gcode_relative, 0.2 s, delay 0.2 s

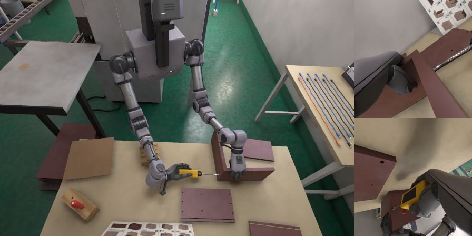R 599 -33 849, 40 92 0, -58 25 -77, 34, tips 5 23 123, 23 70 125, 5 75 125, -13 70 122, -32 66 109. L 687 184 868, 14 -5 -99, -91 39 -15, 11, tips 11 -35 123, 22 -61 125, 5 -61 125, -12 -62 122, -32 -64 109. Base. Camera 891 -275 1855, -55 27 -79, 40 92 3

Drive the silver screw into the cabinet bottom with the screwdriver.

T1 G91 G1 X0.2 Y0.6 Z0.1 A0.0 B0.0 C0.0 S19.4
T1 M100 (ring) 0.8 1.7 -0.4
T2 G91 G1 X0.0 Y0.0 Z0.0 A0.0 B0.0 C0.0 S0.3
